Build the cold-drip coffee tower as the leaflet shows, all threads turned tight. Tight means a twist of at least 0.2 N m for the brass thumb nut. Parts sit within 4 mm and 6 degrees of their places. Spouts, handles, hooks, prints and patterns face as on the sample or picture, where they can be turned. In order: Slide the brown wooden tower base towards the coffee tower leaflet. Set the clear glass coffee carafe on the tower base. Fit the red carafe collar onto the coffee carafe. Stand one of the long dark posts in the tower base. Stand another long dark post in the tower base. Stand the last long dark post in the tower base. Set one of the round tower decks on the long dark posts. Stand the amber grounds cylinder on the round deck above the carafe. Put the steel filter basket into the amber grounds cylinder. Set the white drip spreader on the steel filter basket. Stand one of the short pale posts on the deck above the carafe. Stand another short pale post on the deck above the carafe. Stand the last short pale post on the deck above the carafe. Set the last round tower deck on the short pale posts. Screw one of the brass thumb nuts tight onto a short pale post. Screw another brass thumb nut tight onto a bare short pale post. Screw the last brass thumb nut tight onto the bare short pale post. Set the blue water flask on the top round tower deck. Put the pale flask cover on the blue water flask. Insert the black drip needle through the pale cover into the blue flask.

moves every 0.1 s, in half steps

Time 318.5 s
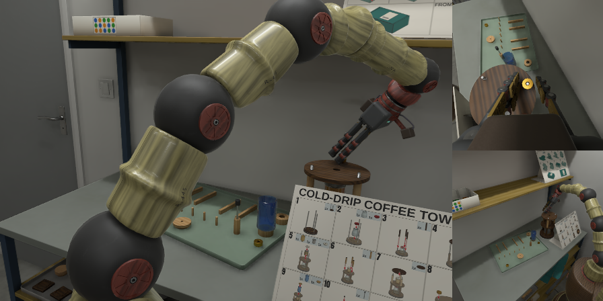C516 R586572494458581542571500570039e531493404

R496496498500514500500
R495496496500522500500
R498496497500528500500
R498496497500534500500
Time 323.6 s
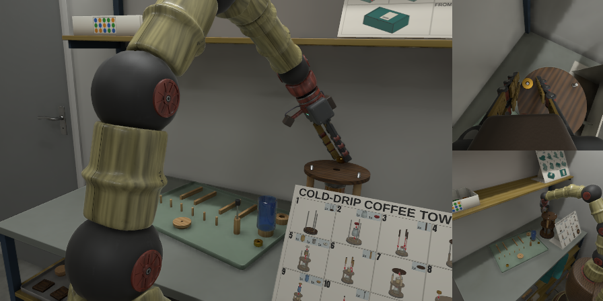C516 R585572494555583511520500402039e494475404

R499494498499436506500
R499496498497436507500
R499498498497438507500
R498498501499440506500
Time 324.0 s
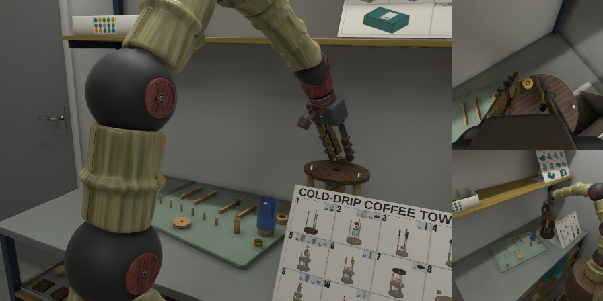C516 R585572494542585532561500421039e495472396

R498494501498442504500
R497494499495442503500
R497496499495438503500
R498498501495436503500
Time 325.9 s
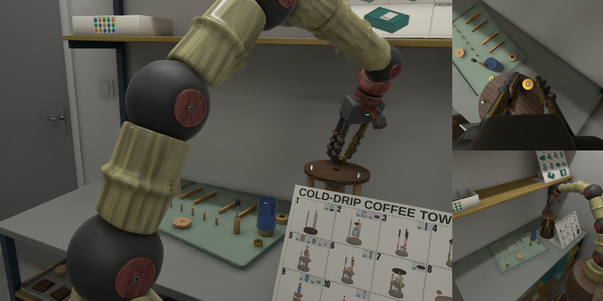C516 R586573495489590541596500526039e515480400

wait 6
R496496498500500500461
R496498498
hold
hold
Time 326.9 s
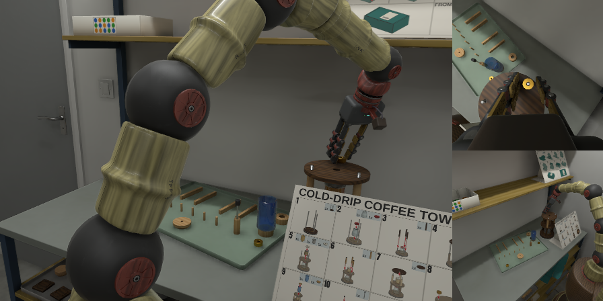C516 R585573495488590541596500526039e515480400

hold
hold
R496496498
hold
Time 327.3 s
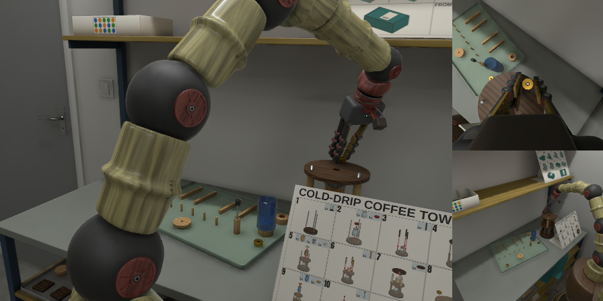C516 R586573495489590541597500526027e515480400

hold
hold
R496496498500504500500
R496496498500508500500
R496496498500518500500
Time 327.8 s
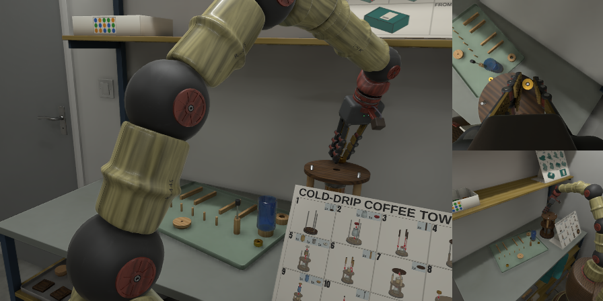C516 R586573495490590541597500523027e515480400

R496496498500526500500
R498496497500530500500
R497496495500532500500
R497496495500534500500
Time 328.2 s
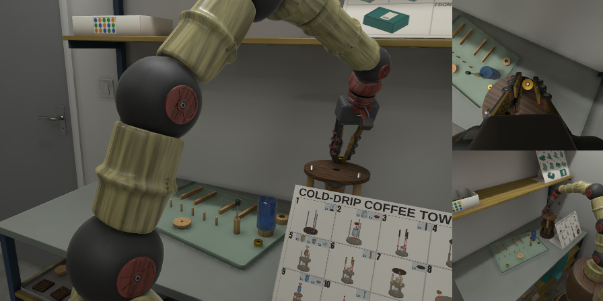C516 R586573495500590543600500501027e511477398

R497496495499534503500
R498496497499528503500
R498496497499520503500
R497496495500514500500
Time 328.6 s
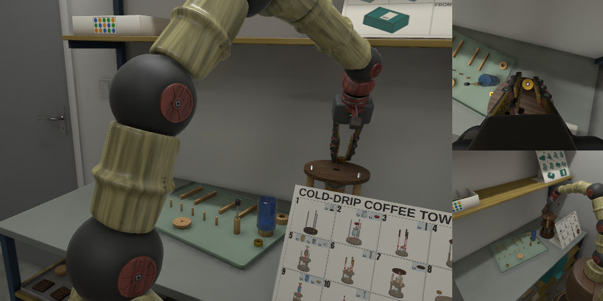C516 R586573495506591542599501485027e508476397

R497496495500510500500
hold
R497496495
hold
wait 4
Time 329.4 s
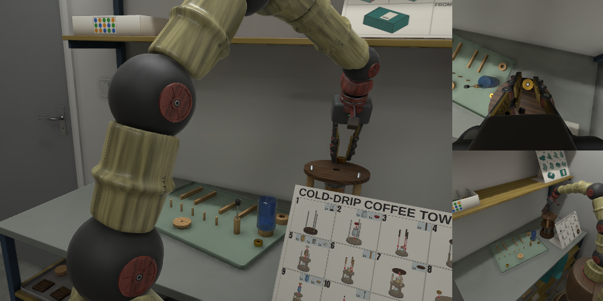C516 R586573495507590542598500482027e507475397

R497496495500510500500
R497496495500518500500
R497496495500526500500
R495496493500530500500
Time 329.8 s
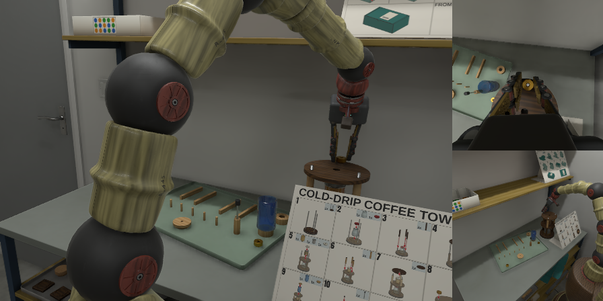C516 R586573495513590541595500470027e506475396

R495496493498528501500
R494496492498520501500
hold
hold
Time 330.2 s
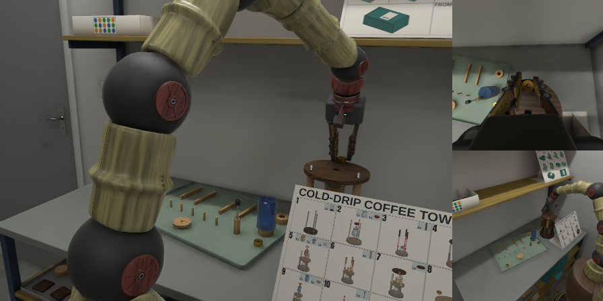C516 R586573495517590540591501459027e504474396

hold
R494498492497504499500
hold
hold
hold
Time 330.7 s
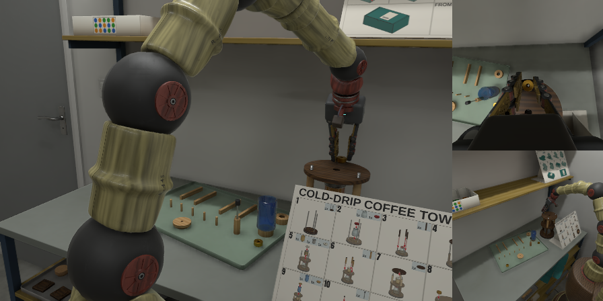C516 R586573495518590539591500458026e503474396

R494498492498508501500
R493498493498516501500
R493498493498526501500
R493498493498530501500
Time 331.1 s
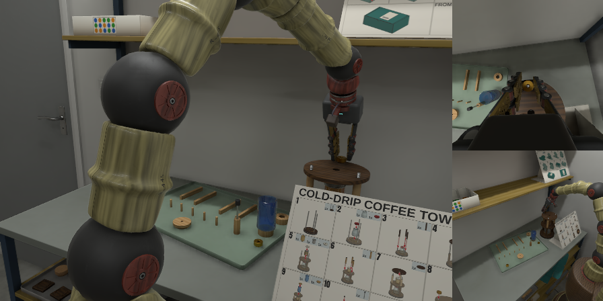C516 R586573495522590537585501447026e502473396

R494500492498528501500
R494500492498520501500
R493500493498512501500
hold
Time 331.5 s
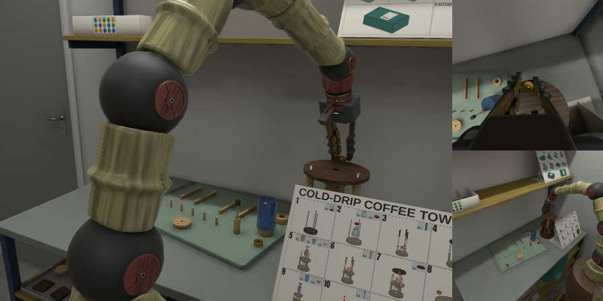C516 R586572495526590534579501438026e501473397

hold
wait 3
R494500495
R498498497
R498498497
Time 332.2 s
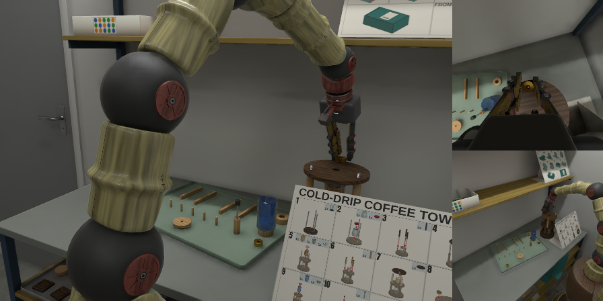C516 R587573496526590534578501438026e501473397

hold
hold
hold
R493494493497500499513
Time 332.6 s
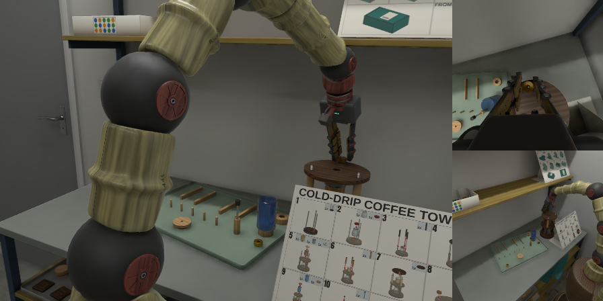C516 R587573496526590534578501438026e501473397

hold
hold
R494496495498498501500
R493496493498490501500
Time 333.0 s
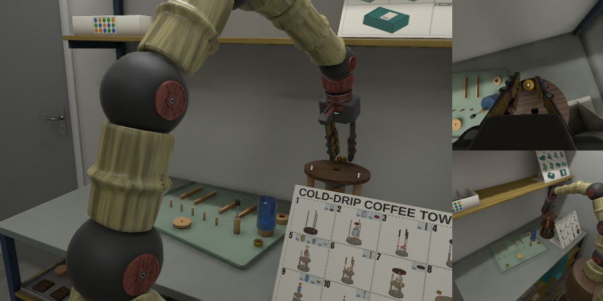C516 R586573495525591534579501439037e501473397

R498494497500482500500
R501498497498474501500
R499498496498468501500
R498498494497464499500
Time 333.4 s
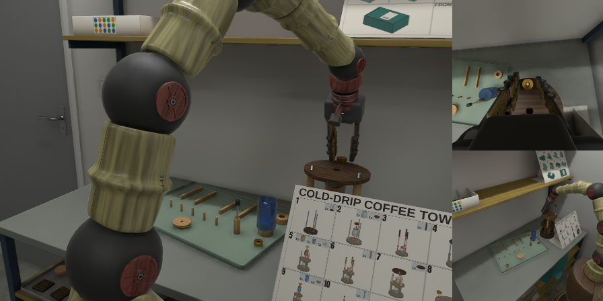C516 R586573495518591537590501456039e504474397

R495496493497462499500
R493496493498462501500
R495496493498462501500
R497496495497462499500
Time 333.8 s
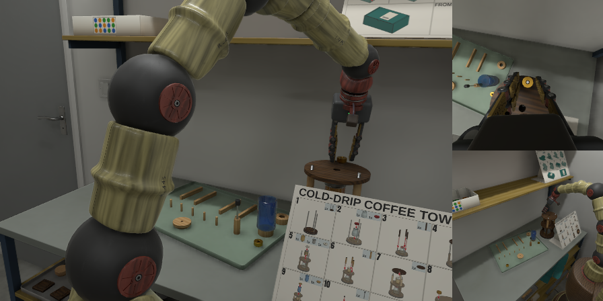C516 R586573493507592539598500482039e507475397

R497498495497464499500
R497498495497468499500
R497498495498474501500
R496496498500484500500
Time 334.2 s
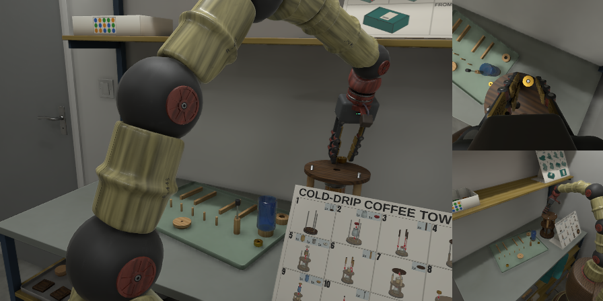C516 R586573493498593538600501504039e511478399

R496496498500492500500
hold
hold
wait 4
R501496497
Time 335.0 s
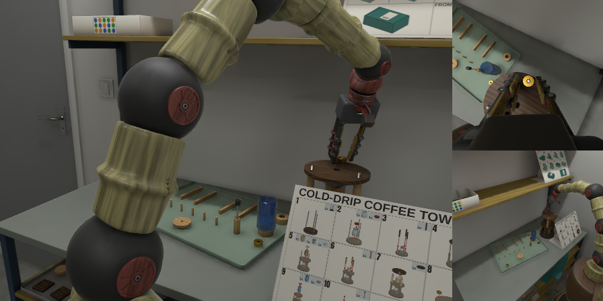C516 R586573493497593537600501506039e512478399

R502496499
hold
R499498498
hold
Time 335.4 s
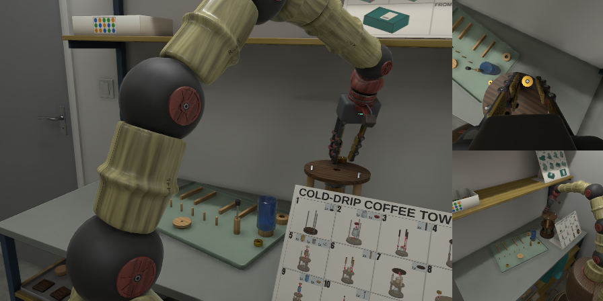C516 R586573493497593537600501506039e512478399

hold
R498496497502500499461
hold
hold
hold
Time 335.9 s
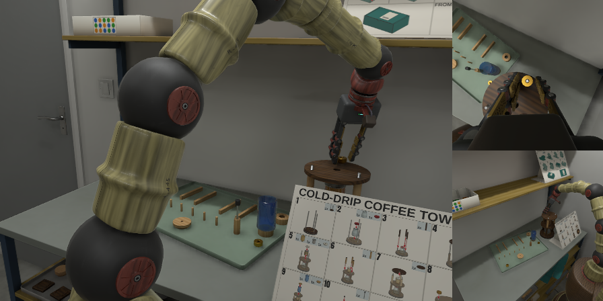C516 R586573493498592538600500506039e512478399

hold
hold
hold
hold
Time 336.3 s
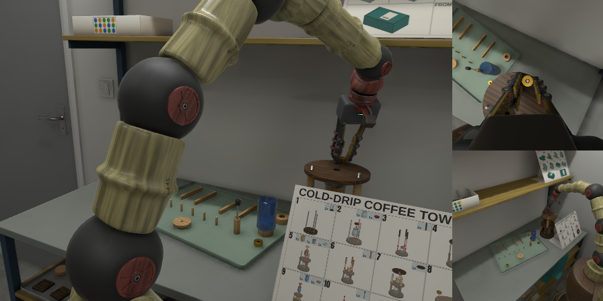C516 R586573493497592538600501506027e512478399

hold
hold
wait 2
R497496499499508498500
R497496499500516500500
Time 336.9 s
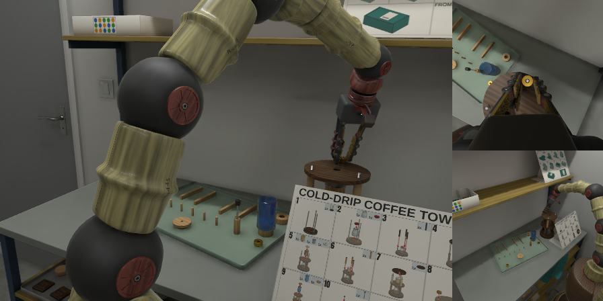C516 R586573493499593537600500503027e512478399

R497496499500522500500
R497496499500526500500
R497496499500522500500
R498496501502516499500
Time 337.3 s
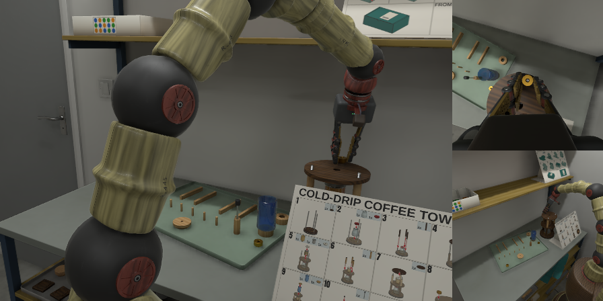C516 R586573493504593537599500488027e509477398

R498496501502510499500
hold
hold
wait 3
R498496501500508500500
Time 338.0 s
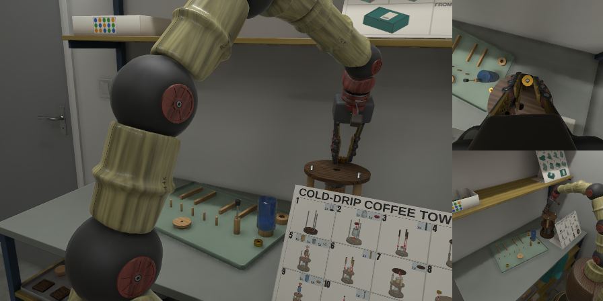C516 R586573493505593537599500485026e508476398

R498496501500516500500
R497496499502524499500
R497496499502526499500
R497496499503522501500
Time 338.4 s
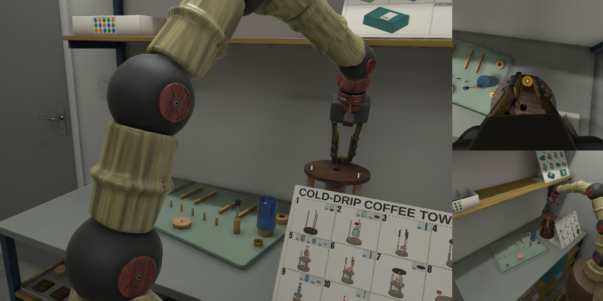C516 R586573493511593536596500472027e506475397

R497496499501516502500
hold
hold
hold
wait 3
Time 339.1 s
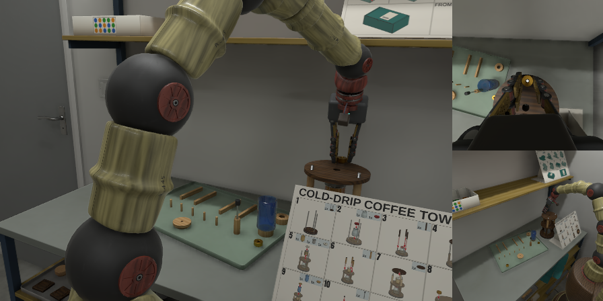C516 R586573493512593535594501465026e506475397

R497496499502510499500
R497496499502518499500
R497496499500524500500
R497496499500524500500
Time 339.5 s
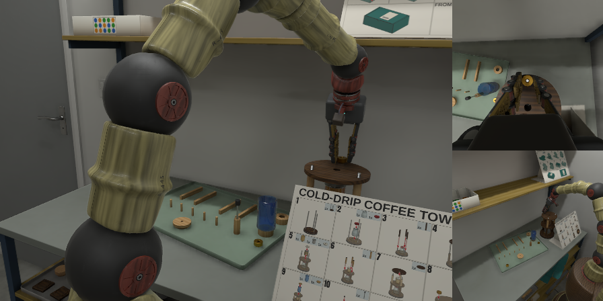C516 R585573493516593534590500456027e504475397

R497496499500522500500
R497496499502516499500
hold
R500496500500504500500
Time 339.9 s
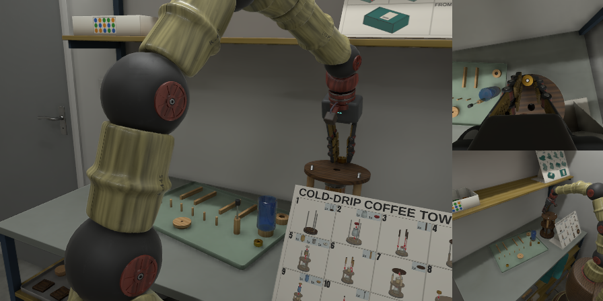C516 R585573493520593532585500447027e503474397

hold
hold
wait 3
R500496500502500499513
hold
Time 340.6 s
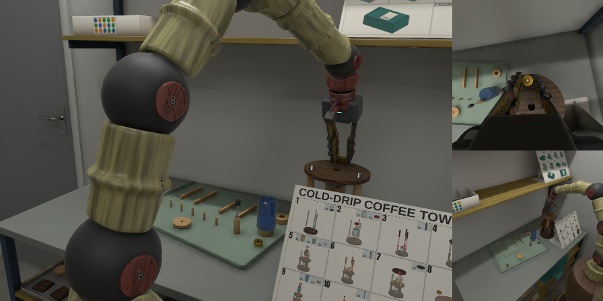C516 R585573493520593531584500446026e503474398

hold
hold
hold
hold
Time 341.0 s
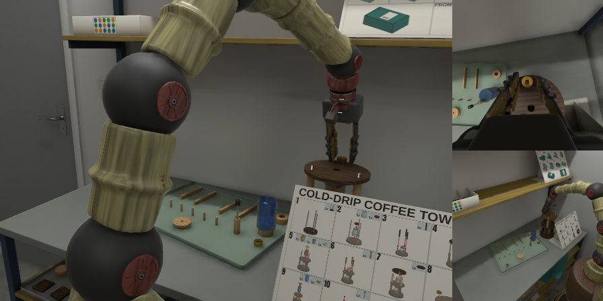C516 R586573493520593531584500446040e503474398

hold
hold
hold
R492486491
R487474485
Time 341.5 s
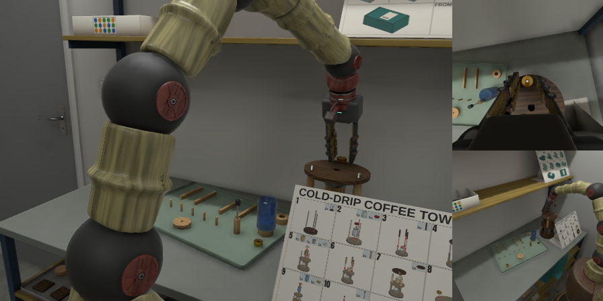C516 R585573493520593531584500446040e503474397

R483464478
R477462477
R458464481498496501500
R434468485497488502500
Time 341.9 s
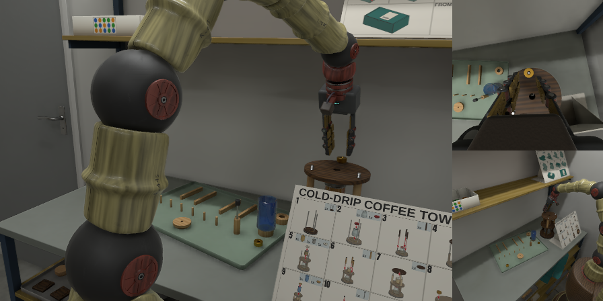C516 R580566489520593532585500447040e497470392

R411476491493478505500
R398486492491470504500
R395502502489464505500
R396518508489462505500
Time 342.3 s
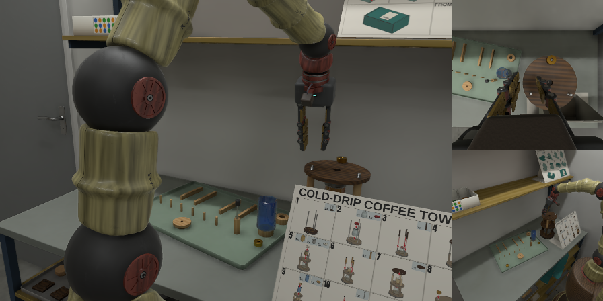C516 R561563488512595529593499464040e490467388

R404540512487462506500
R413558511486464505500
R424570506488464503500
R433578502489464502500
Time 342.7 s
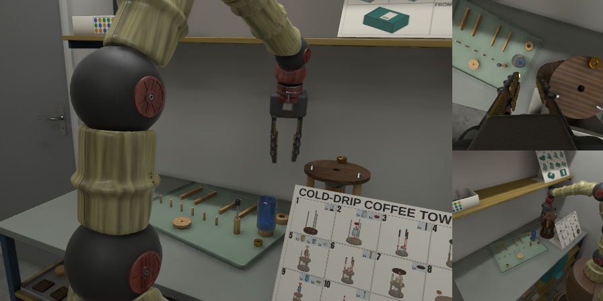C516 R543575490503597522600500490040e488468391

R446584498488464501500
R457592498487464499500
R469596497487464499500
R476598497487464499500
